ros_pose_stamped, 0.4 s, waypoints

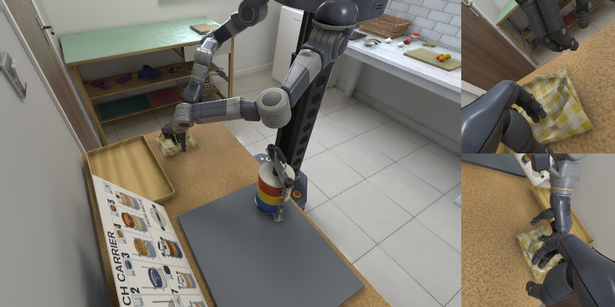R 428 -107 91, 0 0 -100, 83 56 0, 29, tips 15 25 124, 23 69 125, 7 69 126, -10 41 66, -21 39 60. L 551 -30 31, 0 -2 -100, -16 99 -1, 42, tips 8 3 124, 21 -54 125, 4 -54 126, -10 -43 56, -22 -42 51. Base. Camera 772 743 707, -38 -61 -69, -86 51 2
right_pose: {position: {x: 0.4281, y: -0.1070, z: 0.0909}, orientation: {x: 0.467, y: 0.884, z: 0.000, w: 0.001}}
right_gripper: {position: 0.0294}
right_thumb: {thumb_x: 0.0149, thumb_y: 0.0246, thumb_z: 0.1244}
right_index: {index_x: 0.0235, index_y: 0.0688, index_z: 0.1254}
right_middle: {middle_x: 0.0065, middle_y: 0.0693, middle_z: 0.1257}
right_ring: {ring_x: -0.0096, ring_y: 0.0407, ring_z: 0.0662}
right_little: {little_x: -0.0210, little_y: 0.0392, little_z: 0.0597}
left_pose: {position: {x: 0.5509, y: -0.0299, z: 0.0305}, orientation: {x: 0.079, y: -0.997, z: 0.007, w: 0.001}}
left_gripper: {position: 0.0420}
left_thumb: {thumb_x: 0.0076, thumb_y: 0.0028, thumb_z: 0.1240}
left_index: {index_x: 0.0209, index_y: -0.0541, index_z: 0.1253}
left_middle: {middle_x: 0.0045, middle_y: -0.0543, middle_z: 0.1256}
left_ring: {ring_x: -0.0100, ring_y: -0.0427, ring_z: 0.0558}
left_little: {little_x: -0.0218, little_y: -0.0416, little_z: 0.0510}
base: {forward: 0.0000, left: 0.0000, turn_left: 0.000}

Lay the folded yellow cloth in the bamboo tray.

right_pose: {position: {x: 0.4283, y: -0.1072, z: 0.0908}, orientation: {x: 0.467, y: 0.884, z: 0.000, w: 0.001}}
right_thumb: {thumb_x: 0.0149, thumb_y: 0.0247, thumb_z: 0.1244}
right_index: {index_x: 0.0234, index_y: 0.0686, index_z: 0.1253}
right_middle: {middle_x: 0.0066, middle_y: 0.0693, middle_z: 0.1257}
right_ring: {ring_x: -0.0096, ring_y: 0.0407, ring_z: 0.0664}
right_little: {little_x: -0.0216, little_y: 0.0393, little_z: 0.0591}
left_pose: {position: {x: 0.5527, y: -0.0336, z: 0.0175}, orientation: {x: 0.079, y: -0.997, z: 0.021, w: -0.001}}
left_gripper: {position: 0.0424}
left_thumb: {thumb_x: 0.0077, thumb_y: 0.0027, thumb_z: 0.1240}
left_index: {index_x: 0.0210, index_y: -0.0549, index_z: 0.1257}
left_ring: {ring_x: -0.0105, ring_y: -0.0422, ring_z: 0.0559}
left_little: {little_x: -0.0213, little_y: -0.0414, little_z: 0.0515}
